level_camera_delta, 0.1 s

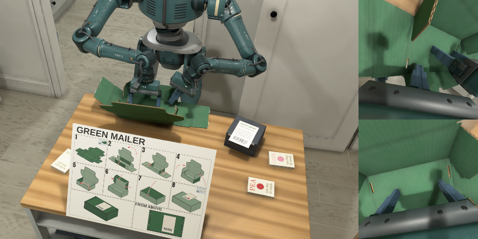R -88 998 1078, -3 97 -24, -99 0 13, 99. L 23 983 1115, -49 87 -3, -87 -48 12, 0. Base. Camera 1895, 4 70 71, 100 -5 0

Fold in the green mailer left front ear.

R501514501501500501501 L527497487500499507500 B500500500
